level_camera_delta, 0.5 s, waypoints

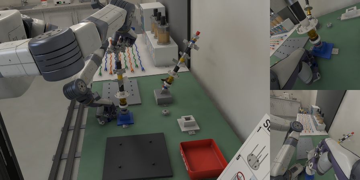R -99 301 991, -39 90 22, 43 -3 90, 9, tips 19 30 107, 18 62 108, 7 45 64, -10 43 57, -22 42 52. L -166 618 988, 12 99 -10, -67 0 -74, 7, tips 18 -31 105, 18 -62 107, 7 -43 71, -10 -41 63, -21 -39 57. Camera 612, -4 43 90, 100 9 0

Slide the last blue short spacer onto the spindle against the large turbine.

R501511500500500500491t500503498i501494497m500500499r500500500l501500500 L500501500500500500496t500498500i500503500m500500495r500499495l500498496
